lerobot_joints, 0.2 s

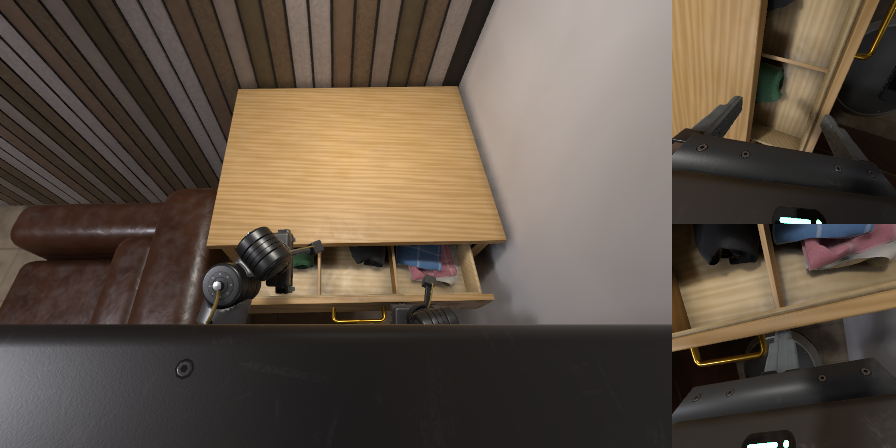R joints -26 10 -25 111 15 -61 11, 285 -179 779, 38 8 -92, 3 -100 -8, 0. L joints -8 -2 -16 119 -33 -97 -42, 368 112 892, 27 -7 -96, -96 -2 -27, 110. Torso joints 901. Base. Head 0 62. Camera 114 0 1578, 47 0 -88, 0 -100 0
{"right_j1.pos": -26.2, "right_j2.pos": 10.4, "right_j3.pos": -24.7, "right_j4.pos": 111.4, "right_j5.pos": 15.0, "right_j6.pos": -60.5, "right_j7.pos": 10.9, "right_grip.pos": 0, "left_j1.pos": -7.9, "left_j2.pos": -1.5, "left_j3.pos": -16.3, "left_j4.pos": 119.1, "left_j5.pos": -33.1, "left_j6.pos": -97.1, "left_j7.pos": -41.8, "left_grip.pos": 100, "t1.pos": 900.8, "forward.pos": 0.0, "left.pos": 0.0, "turn_left.pos": 0.0, "pan.pos": 0.0, "tilt.pos": 62.0}

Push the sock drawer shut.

{"right_j1.pos": -23.0, "right_j2.pos": 9.4, "right_j3.pos": -22.3, "right_j4.pos": 109.6, "right_j5.pos": 10.1, "right_j6.pos": -61.5, "right_j7.pos": 13.4, "right_grip.pos": 0, "left_j1.pos": -7.8, "left_j2.pos": -1.6, "left_j3.pos": -16.2, "left_j4.pos": 118.9, "left_j5.pos": -33.0, "left_j6.pos": -97.1, "left_j7.pos": -41.9, "left_grip.pos": 100, "t1.pos": 900.8, "forward.pos": 0.0, "left.pos": 0.0, "turn_left.pos": 0.0, "pan.pos": 0.0, "tilt.pos": 61.9}
